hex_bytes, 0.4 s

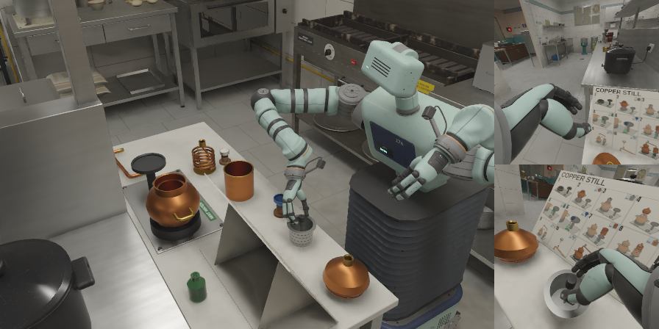R 132 838 1009, 35 86 -37, -71 -1 -70, 36, tips 13 15 105, 18 64 106, 3 64 105. L 295 547 751, -58 76 28, 43 0 90, 27, tips 12 -20 104, 17 -59 105, 3 -60 105. Base. Camera 927, -2 54 84, 100 3 0

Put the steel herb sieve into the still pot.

800800800800800800BE280184C80080078D8008007AB800800800800800800800A9D800800800800800800800800800800800800
